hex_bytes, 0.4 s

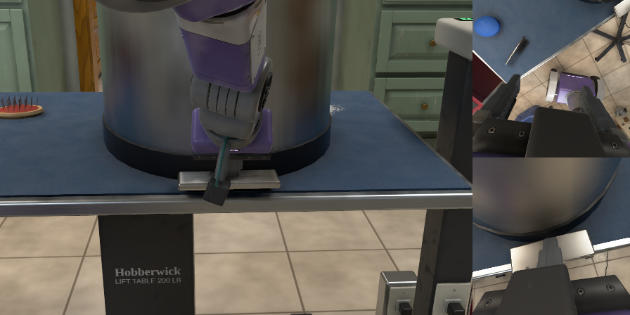R -2 298 749, 0 69 72, 100 0 0, 0. L -337 11 754, 0 100 0, 75 0 -66, 94. Camera 338, 0 36 93, 100 -1 0

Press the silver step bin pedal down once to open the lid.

88C7FB774800800800FF8800800800800800800000
